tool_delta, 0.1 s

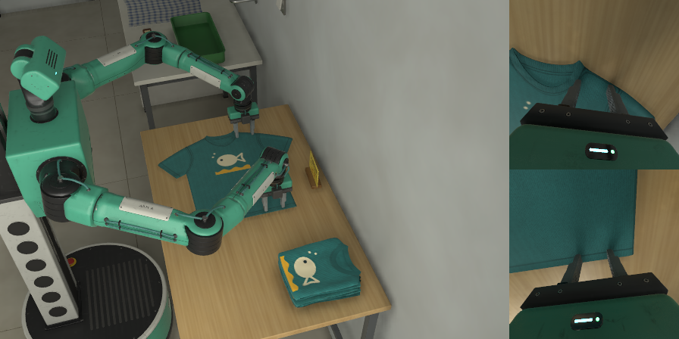R 29 1419 1297, 0 100 0, 96 0 27, 49. L -75 1419 1678, 1 100 0, 96 -1 27, 50. Base. Camera 1438, -2 69 72, 100 3 0

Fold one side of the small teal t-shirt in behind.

R500500503500500500500 L500500503 B500500500
